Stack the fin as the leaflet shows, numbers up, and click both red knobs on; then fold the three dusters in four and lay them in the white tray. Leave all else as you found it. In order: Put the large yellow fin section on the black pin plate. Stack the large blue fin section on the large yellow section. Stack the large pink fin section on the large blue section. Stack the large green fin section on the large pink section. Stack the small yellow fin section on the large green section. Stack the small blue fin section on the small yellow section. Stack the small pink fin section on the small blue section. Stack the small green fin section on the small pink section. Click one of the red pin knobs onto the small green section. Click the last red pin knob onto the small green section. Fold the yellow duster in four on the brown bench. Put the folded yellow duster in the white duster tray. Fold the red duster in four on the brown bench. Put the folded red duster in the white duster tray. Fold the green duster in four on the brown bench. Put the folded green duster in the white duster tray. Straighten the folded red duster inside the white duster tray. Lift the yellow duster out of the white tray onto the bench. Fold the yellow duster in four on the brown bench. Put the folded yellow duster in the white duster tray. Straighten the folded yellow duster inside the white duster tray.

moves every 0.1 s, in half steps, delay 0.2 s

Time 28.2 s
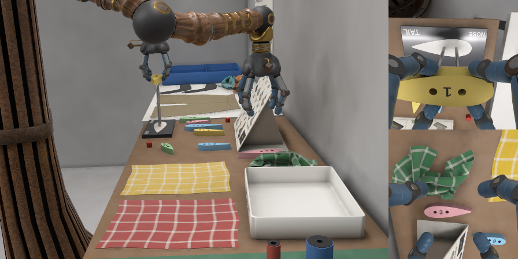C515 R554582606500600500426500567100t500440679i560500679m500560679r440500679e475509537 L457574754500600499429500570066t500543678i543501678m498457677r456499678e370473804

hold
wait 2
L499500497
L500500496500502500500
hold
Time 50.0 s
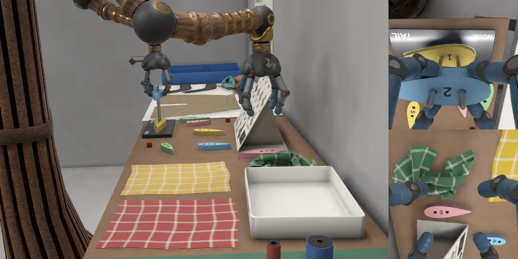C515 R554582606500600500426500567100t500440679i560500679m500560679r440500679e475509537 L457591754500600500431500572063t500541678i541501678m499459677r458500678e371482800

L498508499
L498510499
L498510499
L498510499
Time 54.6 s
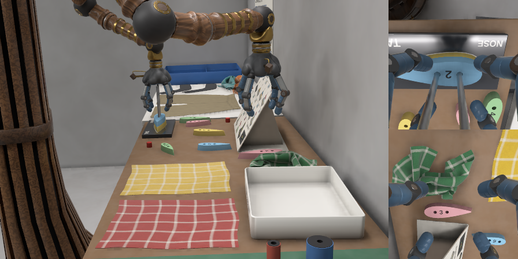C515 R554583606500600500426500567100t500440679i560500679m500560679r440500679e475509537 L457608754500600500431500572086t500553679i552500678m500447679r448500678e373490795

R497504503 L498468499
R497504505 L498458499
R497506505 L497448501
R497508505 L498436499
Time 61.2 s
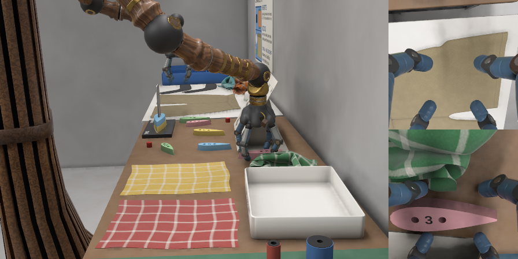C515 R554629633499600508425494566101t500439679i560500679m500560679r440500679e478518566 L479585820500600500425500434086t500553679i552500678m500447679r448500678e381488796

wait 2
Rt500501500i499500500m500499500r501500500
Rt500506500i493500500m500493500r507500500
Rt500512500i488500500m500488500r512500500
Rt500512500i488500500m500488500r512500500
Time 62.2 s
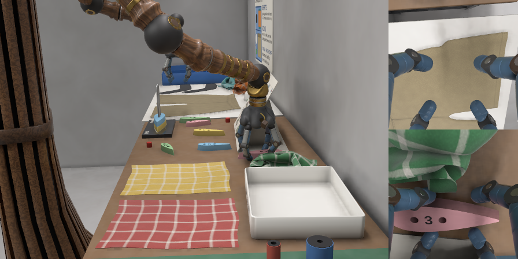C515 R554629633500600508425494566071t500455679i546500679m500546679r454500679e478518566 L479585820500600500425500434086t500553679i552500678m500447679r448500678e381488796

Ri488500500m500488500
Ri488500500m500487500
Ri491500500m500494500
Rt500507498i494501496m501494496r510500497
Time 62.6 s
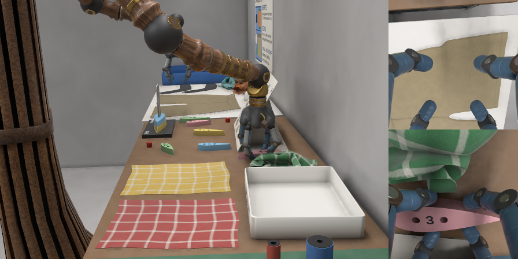C515 R554629633500600508425494566058t500454679i532499679m500532680r454501680e478518566 L479585820500600500425500434086t500553679i552500678m500447679r448500678e381488796

Rt500514496i487502492m502487492r519500494
Rt500518494i480502488m503480488r526500491
Rr521497492
Rt500513495i482506490r516493493
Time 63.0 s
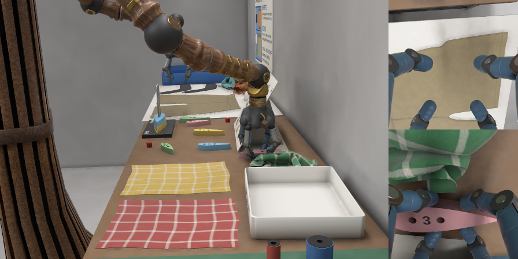C515 R554629633500600508425494566050t500458678i528497678m497528678r460503678e478518566 L479585820500600500425500434086t500553679i552500678m500447679r448500678e381488796

Ri485510492m507485493r513489495
Ri485511492r513488495
hold
Ri485512492m509485492r514487494
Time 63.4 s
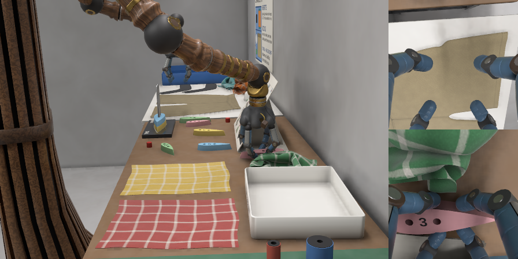C515 R554629633500600508425494566044t500462677i525494676m495525676r464506677e478518566 L479585820500600500425500434086t500553679i552500678m500447679r448500678e381488796

hold
Ri486514492m510485492r514485494
hold
Ri485515492m511485493r514484494
hold
Rt500512495i485516492r514483494
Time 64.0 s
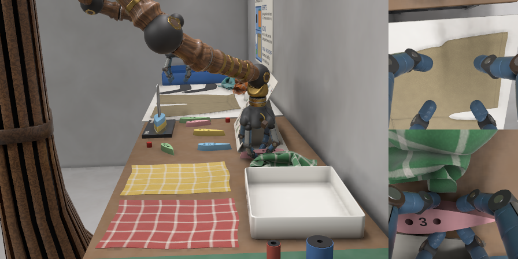C515 R554629633500600508425494566044t500462677i525495676m495525676r464506677e478518566 L479585820500600500425500434086t500553679i552500678m500447679r448500678e381488796

Rm512485492r514483493
hold
R497496497
R497490497m513486492
R498482495
R497474492m514486493r514483494e505494485
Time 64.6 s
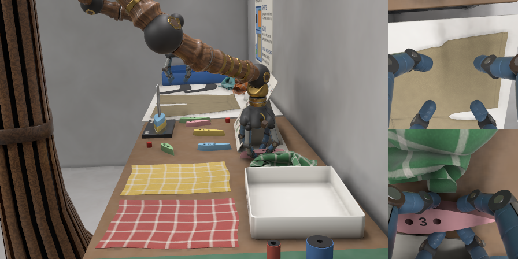C515 R554629633500600508425494566044t500462677i525495676m495525676r464506677e478518566 L479585820500600500425500434086t500553679i552500678m500447679r448500678e381488796

R492464490e502494477 Le507496503
R489458482
R486450474500496500500t500512494m515486492r513483494
R481446465502494501500 L499496497
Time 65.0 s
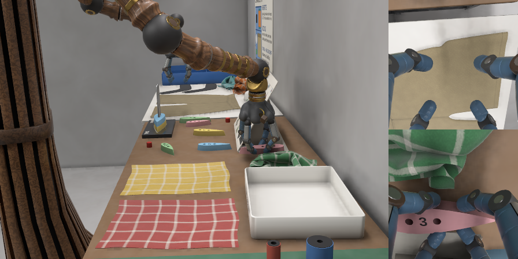C515 R553624632500600508425494566044t500462677i525495676m495526676r464506677e477518561 L479586820500600500425500434086t500553679i552500678m500447679r448500678e381488797

R472444461502490501500
R463442461499484502500
R453446469499478502500i486516492m515486493
R443454480499474502500
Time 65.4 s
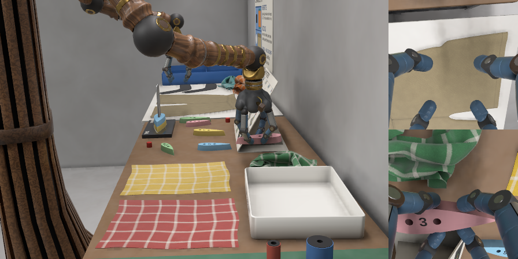C515 R549612625500600509422495562044t500462677i525495676m495526676r464506677e471519551 L479585820500600499425499434086t500553679i552500678m500447679r448500678e381488797

R438458487499470502500e488488459
R437458489499468502500
R437458489498468504500
R436458490500468504500
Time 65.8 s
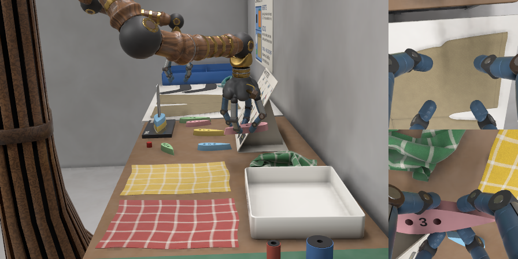C515 R537601620499600509411495546044t500462677i525495676m496526676r464506677e465518540 L479585820500600500425500434086t500553679i552500678m500447679r448500678e381488797

R438460505501468503500
R441464528499470502500
R444466549498470504500
R447468562501468503500
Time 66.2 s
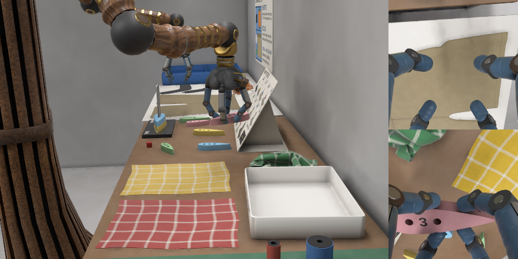C515 R523592620497600508403495523044t500462677i525495676m496526676r464506677e461515531 L479585820500600500425500434086t500553679i552500678m500447679r448500678e381488797

R447470566501468503500
R447470566499470502500e534500540
R448470564500472500500
R448468564502470501500
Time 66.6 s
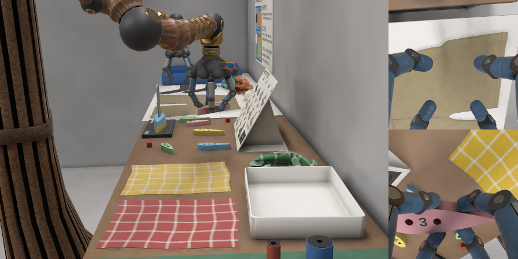C515 R511584633494600507400494499044t500462677i525495676m496526676r464506677e468513534 L480585820500600500425500434086t500553679i552500678m500447679r448500678e381488797

R448468564502470501500
R447470566500470500500
R449472567500472500500
R451474568502474501500t500513495e531502567
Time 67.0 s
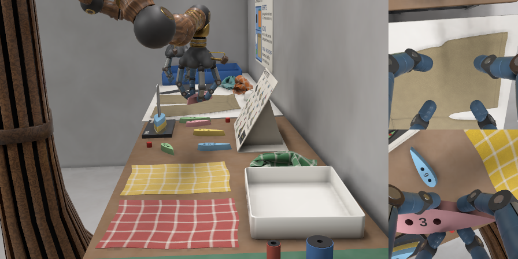C515 R499578648493600505403495477044t500462677i525495676m496526676r464506677e476512544 L479585820500600500425500434086t500553679i552500678m500447679r448500678e381488797

R454482571501480503500e524506573
R458490576502486501500e523504579
R462492577500488500500e521502583
R464494578500488500500
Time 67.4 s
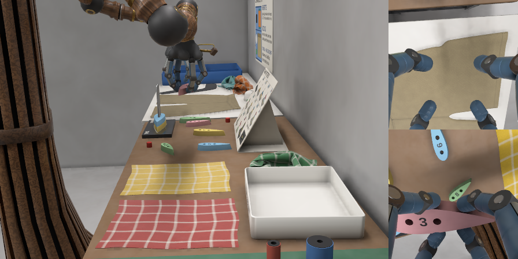C515 R489572664492600503409494458044t500462677i525495676m496526676r464506677e483513559 L479585820500600500425500434086t500553679i552500678m500447679r448500678e381488797

R463494580503488499500
R461494579503488499500
R463494580503490499500
R464494578503490499500
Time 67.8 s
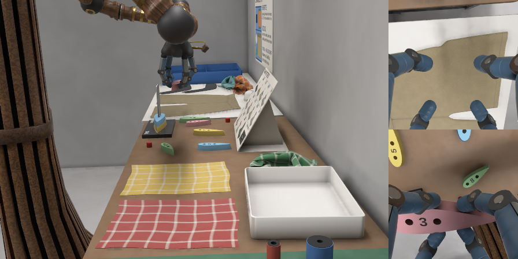C515 R481571683491600501414493450044t500462677i525495676m496526676r464506677e487512578 L479585820500600500425500434086t500553679i552500678m500447679r448500678e381488797

R464494578503488499500
R463494580504488500500
R463494580504490500500
R466494579503492499500
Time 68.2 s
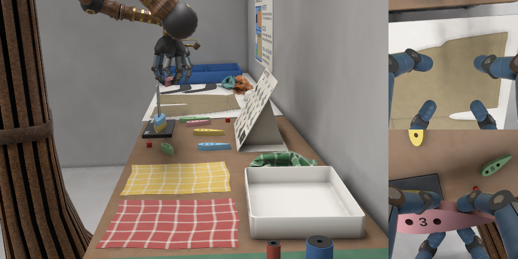C515 R473570701491600500419493442044t500462677i525495676m496526676r464506677e490510597 L479585820500600500425500434086t500553679i552500678m500447679r448500678e381488797

R468496580503494499500
R468498578503494499500
R472498575503494499500
R475498568
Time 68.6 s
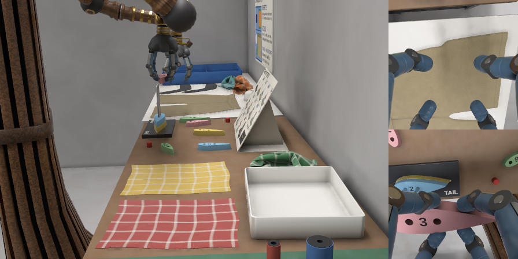C515 R465570720491600500423493436044t500462677i525495676m496526676r464506677e489506617 L479585820500600500425500434086t500553679i552500678m500447679r448500678e381488797

R479500554504498500500
R484504543504498500500
R489508528
R492512516
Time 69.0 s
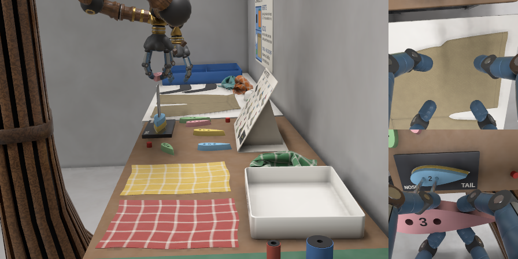C515 R459570736491600500425493434044t500462677i525495676m496526676r464506677e485501632 L479585820500600500425500434086t500553679i552500678m500447679r448500678e381488797

R497512507
R500510500
R500506496500498500500
hold
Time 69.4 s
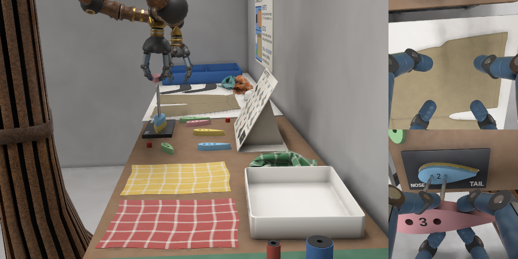C515 R457573741491600501426494433044t500462677i525495676m496526676r464506677e482500637 L479585820500600500425500434086t500553679i552500678m500447679r448500678e381488797

R499498497
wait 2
R499500497
R499502497
R497504497
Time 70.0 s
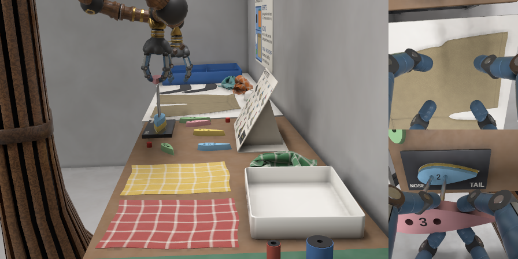C515 R458573741491600500426494433044t500462677i525495676m496526676r464506677e482500637 L479585820500600500425500434086t500553679i552500678m500447679r448500678e381488797

R497508497501500498500
R499510497
R499510497
R499508497
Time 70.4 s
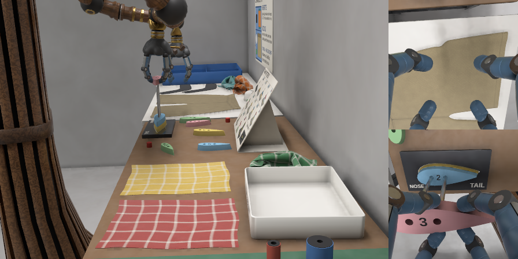C515 R457575741492600501426494433044t500462677i525495676m496526676r464506677e482501637 L479585820500600500425500434086t500553679i552500678m500447679r448500678e381488797

R499508497
R500508496
R498510495
R497510497
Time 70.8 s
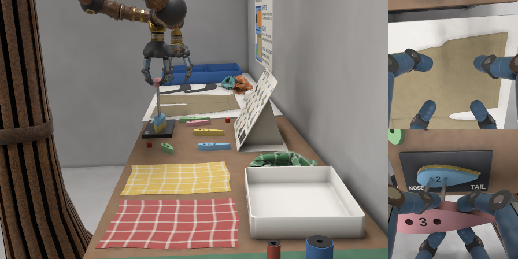C515 R458577741492600501426494433044t500462677i525495676m496526676r464506677e481501637 L479585820500600500425500434086t500553679i552500678m500447679r448500678e381488797

R499508497
R499508497
R499510497
R499510497
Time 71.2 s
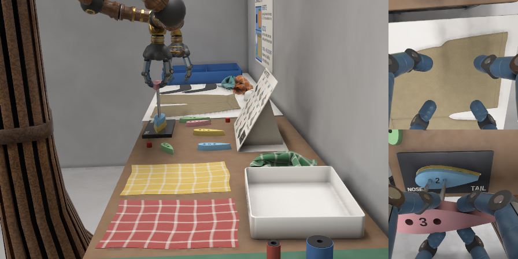C515 R458580741492600501426494433044t500462677i525495676m495526676r464506677e480502637 L479585820500600500425500434086t500553679i552500678m500447679r448500678e381488797

R499508497
R499508497
R499510497
R499510497
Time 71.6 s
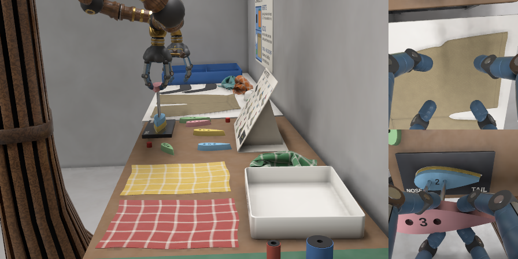C515 R457582741492600501426494433044t500462677i525495676m496526677r464506677e480503637 L479585820500600500425500434086t500553679i552500678m500447679r448500678e381488797

R499510497
R499510497
R499510497
R499510497
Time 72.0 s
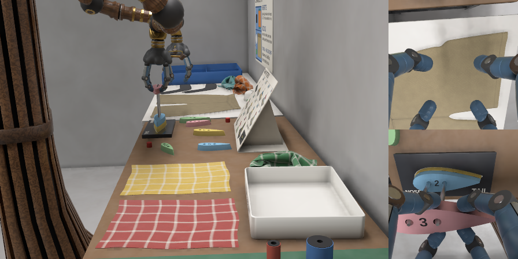C515 R457585741492600501426494433044t500462677i525496676m495526677r464506677e479503637 L479585820500600500425500434086t500553679i552500678m500447679r448500678e381488797

R499510497
R499508497
R499508497
R499510497
